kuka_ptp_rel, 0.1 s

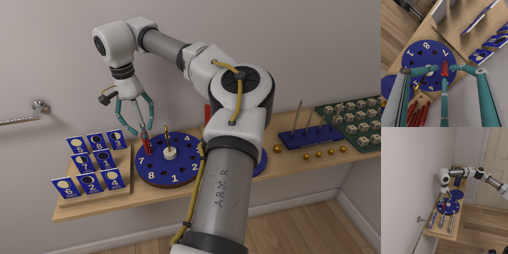R joints 120 37 -104 66 -78 96 -162, 683 -234 125, -1 -5 -100, 99 15 -1, 35, tips 0 -24 200, 20 11 199, -22 13 199. Torso joints 216. Base. Camera 101 -262 592, 75 -17 -64, -27 -96 -7

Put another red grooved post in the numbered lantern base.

PTP_REL {A1 0.47, A2 0.82, A3 -0.23, A4 -0.04, A5 -0.04, A6 0.21, A7 6.45}
GRIP(35.0)
